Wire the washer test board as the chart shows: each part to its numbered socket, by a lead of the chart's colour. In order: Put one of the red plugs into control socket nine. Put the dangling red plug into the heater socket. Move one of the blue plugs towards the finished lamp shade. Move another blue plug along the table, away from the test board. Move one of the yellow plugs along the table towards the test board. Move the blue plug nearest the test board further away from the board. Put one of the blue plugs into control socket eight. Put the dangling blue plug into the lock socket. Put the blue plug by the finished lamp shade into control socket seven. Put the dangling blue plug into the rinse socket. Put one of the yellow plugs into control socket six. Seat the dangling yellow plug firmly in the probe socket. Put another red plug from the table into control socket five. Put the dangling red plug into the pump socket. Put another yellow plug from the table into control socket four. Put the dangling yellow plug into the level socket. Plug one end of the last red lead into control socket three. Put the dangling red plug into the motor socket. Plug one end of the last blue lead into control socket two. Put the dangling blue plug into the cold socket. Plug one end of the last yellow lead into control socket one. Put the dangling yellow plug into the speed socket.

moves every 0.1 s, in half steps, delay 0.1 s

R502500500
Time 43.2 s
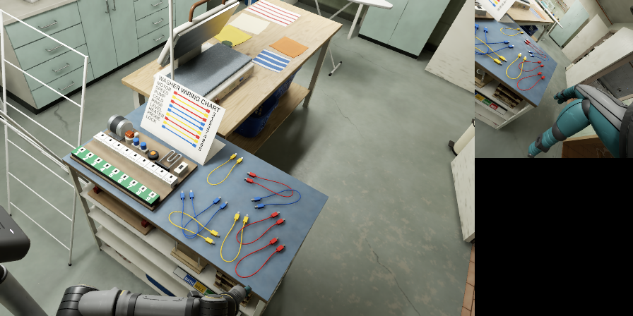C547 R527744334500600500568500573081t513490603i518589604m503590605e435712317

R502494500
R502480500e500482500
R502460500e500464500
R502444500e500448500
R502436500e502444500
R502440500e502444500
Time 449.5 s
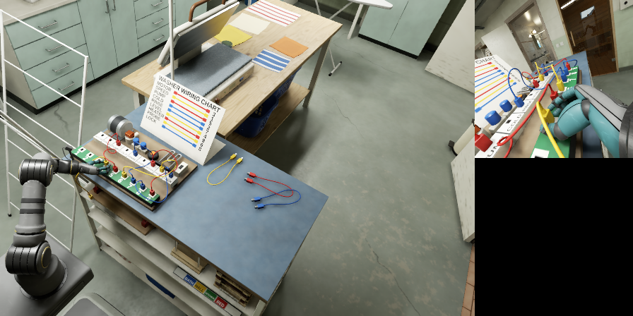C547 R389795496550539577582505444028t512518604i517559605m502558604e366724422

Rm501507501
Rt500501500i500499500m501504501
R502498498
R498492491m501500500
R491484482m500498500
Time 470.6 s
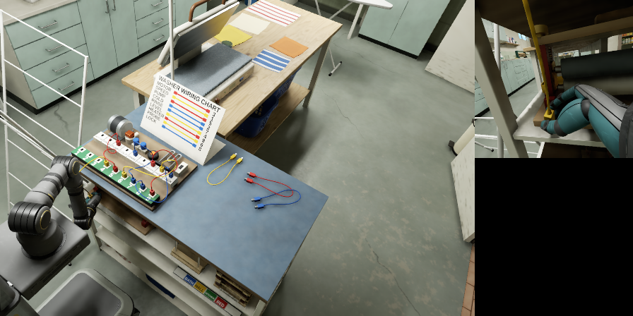C547 R358866501445554564569486571015t513524605i518551606m504553606e361771468

Rt500502499i499496498m500498499
Rt501510497i499493497m500498498
Rt502518495i499489497m500497498
Rt502522493i499487495m500495498
Rt502520494i499486495
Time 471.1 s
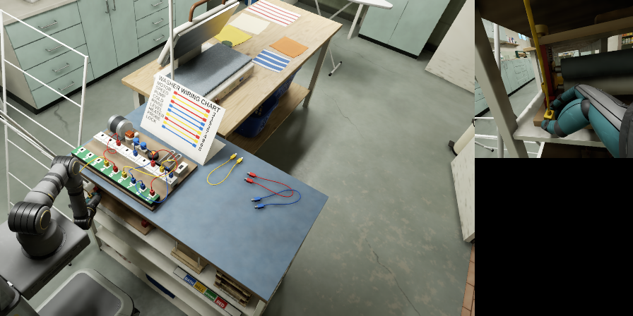C547 R358866501445554564569486571012t513525604i518549606m504551605e361771468

hold
hold
hold
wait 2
R501490486
R499482473
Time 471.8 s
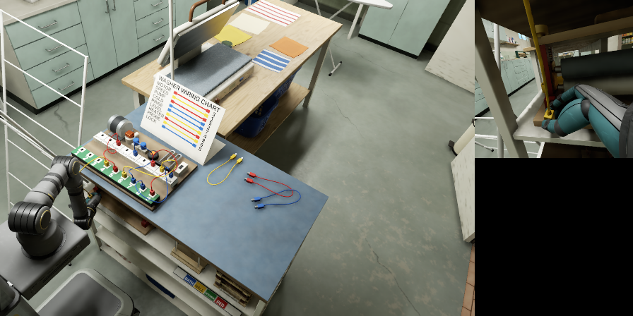C547 R358866501445554564569486571012t512525605i518549606m503551605e361771468

R497474461e491486502
R496470456
R496470456
R497474463
R499482473
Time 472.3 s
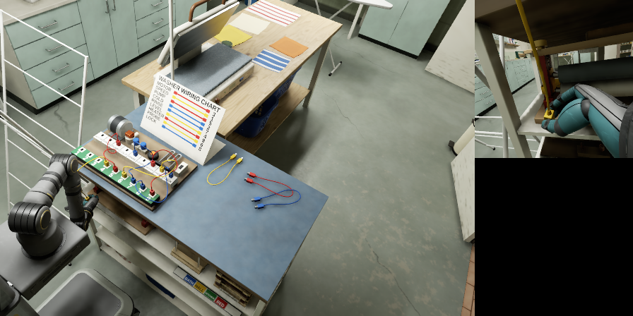C547 R357861493445554564569486571012t512525605i518549606m503551605e360768468

R501490486502498500500
R501496494
hold
hold
hold
R500500502
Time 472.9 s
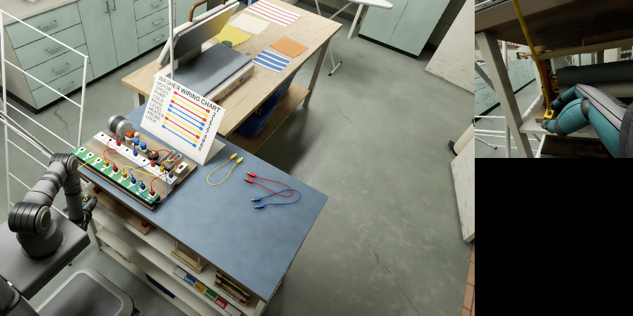C547 R357860491445554564568485572012t512525605i518549606m503551605e360768469

R499500506 B498498500
R498500510 B497496500
R497498514 B495494500
R496498520 B494494500
R495498526 B493492500
R492498529 B492491500
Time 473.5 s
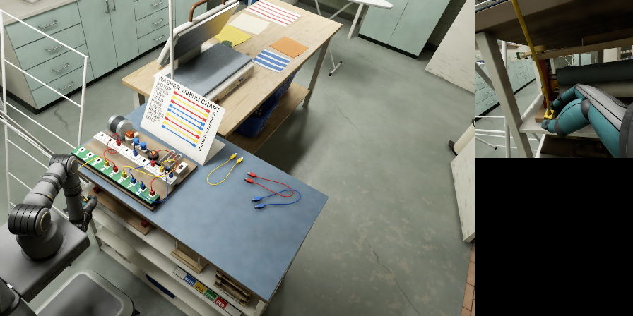C547 R357860490445554564568486572012t512525605i518549606m503551605e361767466

R494498531 B491490501
R491498533 B490489501
R491498537 B489488501
R490498539 B488487500
R490498539 B488487500
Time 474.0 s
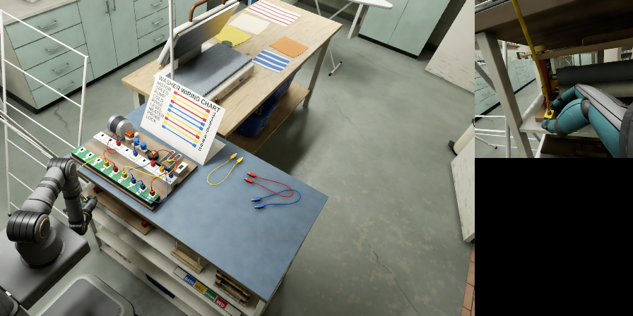C547 R357860490445554563568486572012t512525605i518549606m503551605e362765460

R490500541 B488487500
R492500541 B489487500
R490500541 B489488500
R490498539 B489488501
R490498539 B489488501
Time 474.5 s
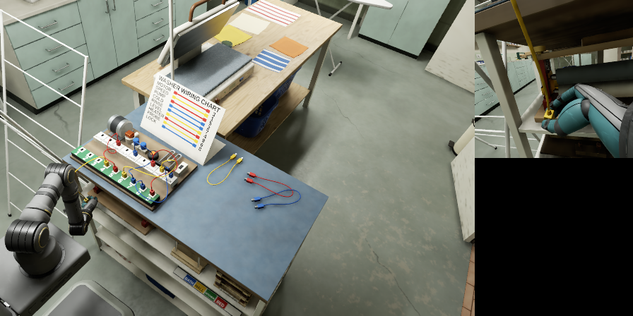C547 R357860490445554564568485572012t512525605i518549606m503551605e364764451

R491498535 B490489500
R493498533 B491490500
R492500529 B492491500
R495498526 B493492501
R496498522 B494494500
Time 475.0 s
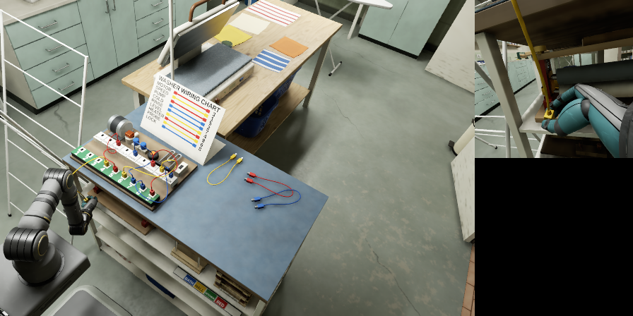C547 R357860490444554563568485572012t512525605i518549606m503551605e365763444

R497498518500502500500 B496495500
R498500512 B497497500
R499500506
hold
hold
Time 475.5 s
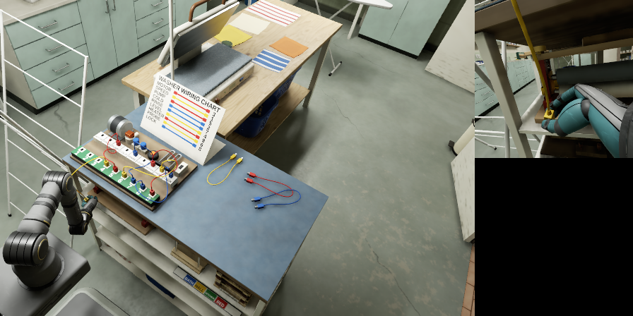C547 R357860491445554564569486571012t512525605i518549606m503551605e365763441

hold
R498496498498502500500
R481478484488508500500t504519493
R459456468478514498500
R443422456468524496500
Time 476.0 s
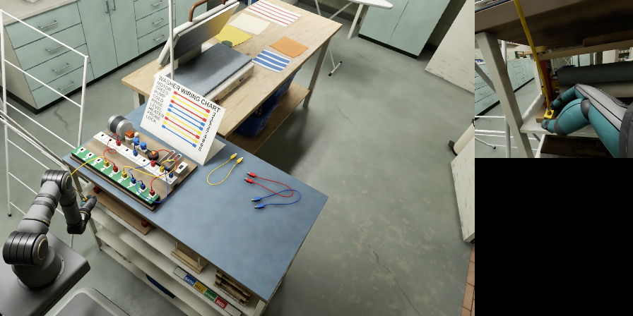C547 R355858490446556563570488570012t513525604i518549606m503551605e365761442

R438394453464530495500
R448368461466538495500
R467350469474542495500
R490340478484548497500
R509336483494554497500t502518494i499485494
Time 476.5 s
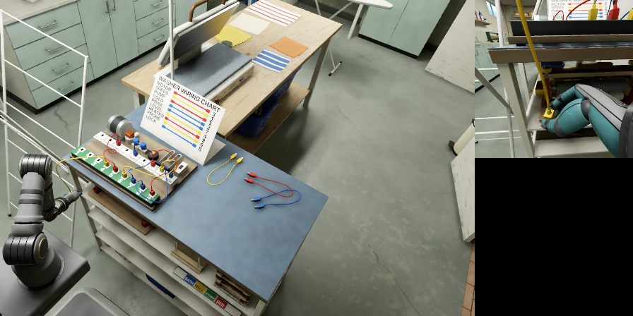C547 R346836483463570561585498553012t513526604i518549606m503551605e359732434

R527336487502560498500
R543340488508564500500
R558344487510566500500
R572350488512568500500
R585358492510568500500
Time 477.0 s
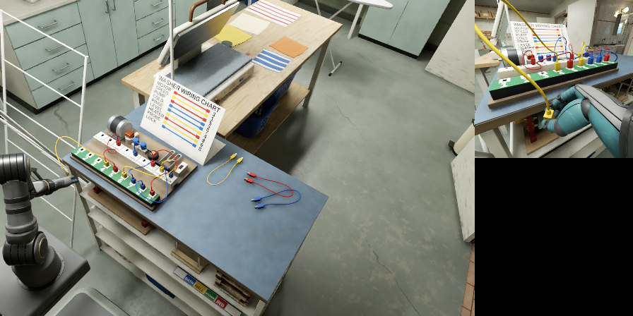C547 R354803480491569572599497515012t513525604i520549606m504551605e357708412

R598368499510568500500
R612382510506566501500
R624396520504562503500
R636414533503556505500
R644432545501548504500
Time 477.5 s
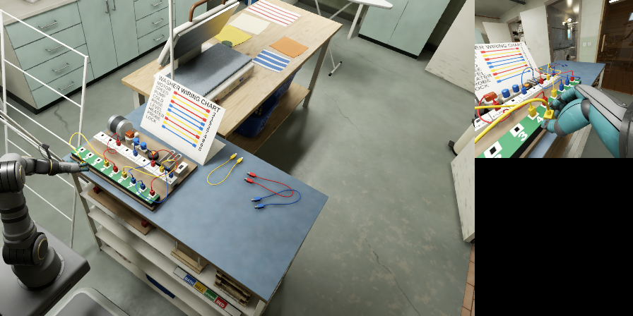C547 R375779481524565572595498470012t513525605i520549606m504551605e361701398

R651452552501540504500
R654468557499532506500
R652484556499526504500
R646496555499520504500
R623514551
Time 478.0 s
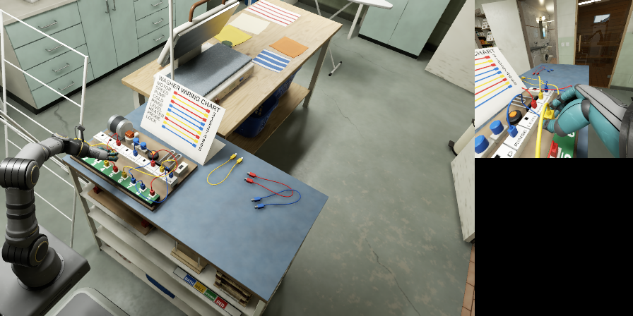C547 R405771492539567563585501447012t513525605i520549606m504551605e367704404

R595530545500508500500
R563546535
R537552528
R520552520
R513544515
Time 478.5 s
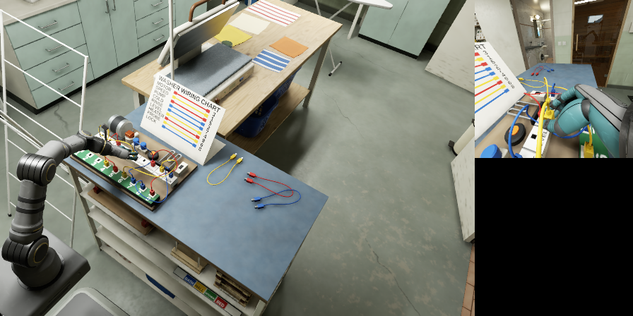C547 R422778499542567561582501442012t513525605i520549606m504551605e373711415

R506530509
R503516505
hold
hold
hold
